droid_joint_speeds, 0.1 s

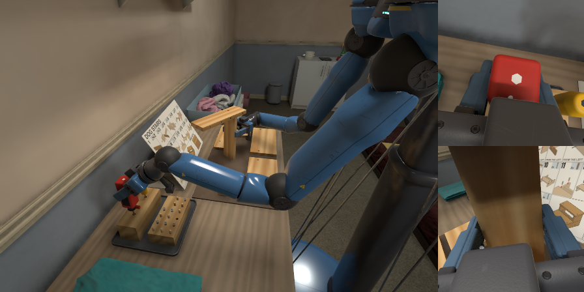R joints 34 15 65 89 -97 -101, 538 -254 159, 44 90 0, 90 -44 0, 72. L joints 7 22 84 -2 -56 2, 729 303 183, 76 12 -64, 16 -99 0, 46. Torso joints 712. Base. Camera 254 707 681, 29 -80 -52, -94 -34 0

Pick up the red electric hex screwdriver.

[0.01, -0.01, 0.01, 0.00, -0.01, 0.00, 0.34, 0.00, 0.05, 0.29, 0.00, -0.33, -0.01, 0.62, 0.001, 0.000, 0.000, 0.00]
